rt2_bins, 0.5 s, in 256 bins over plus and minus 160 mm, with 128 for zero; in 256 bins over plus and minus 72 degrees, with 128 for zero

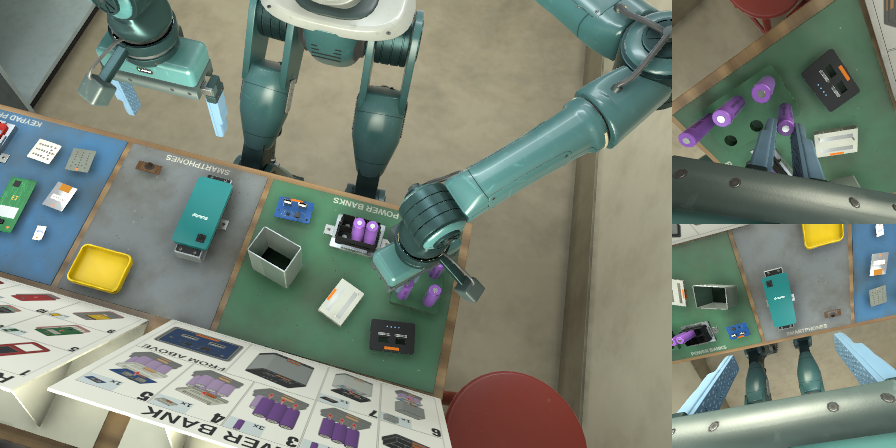R 406 -94 252, 0 0 -100, 0 -100 0, 110. L 470 249 64, 0 0 -100, 71 -71 0, 18. Base. Camera 774 196 815, -44 -8 -90, -26 97 4

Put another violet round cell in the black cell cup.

0 128 128 128 128 128 128 0 128 128 156 128 128 128 231 128 128 128
